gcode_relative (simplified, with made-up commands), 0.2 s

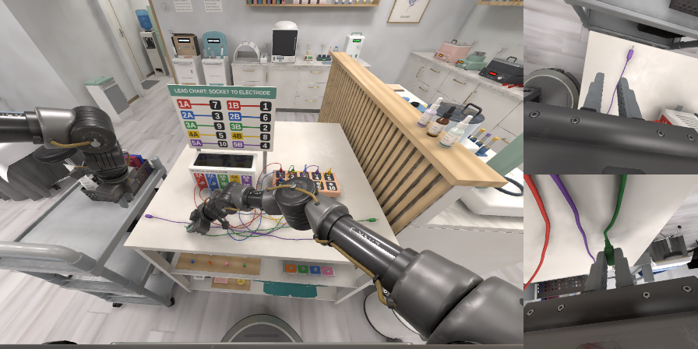R 481 290 31, -4 69 -72, -100 -6 0, 12. L 485 456 209, 1 26 -96, 100 -6 0, 21. Base. Head 0 45. Camera 131 0 691, 71 0 -71, 0 -100 0

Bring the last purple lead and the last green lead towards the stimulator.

T1 G91 G1 X-0.2 Y0.1 Z-0.6 A0.0 B0.0 C0.0 S27.0
